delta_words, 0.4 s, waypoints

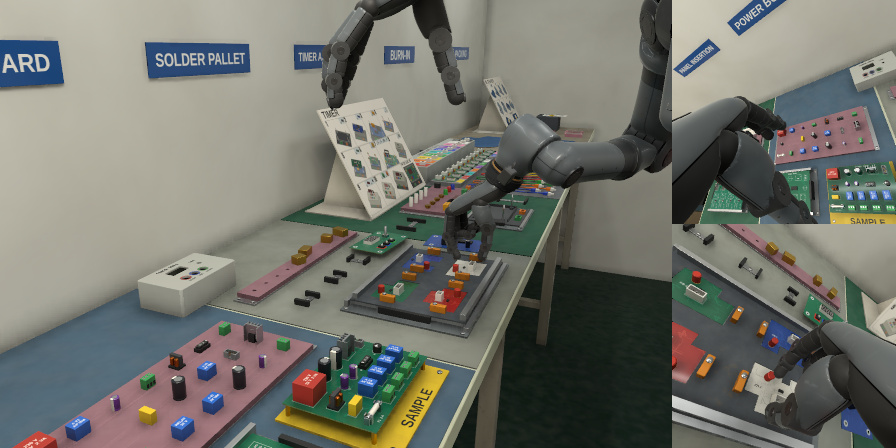R 239 346 946, 9 99 -7, -79 12 60, 16, tips 16 24 124, 25 69 125, 6 44 75, -13 40 66. L 59 38 567, 0 100 0, 100 0 -3, 96, tips 17 13 122, 29 -106 123, 6 -107 125, -18 -107 121. Base. Camera 401, 0 30 96, 100 1 0

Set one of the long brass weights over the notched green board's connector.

R left 35 up 27 away 13 tipleft 1 open 6t500496500i500504500m500500499r500500500 L right 0 B500500500
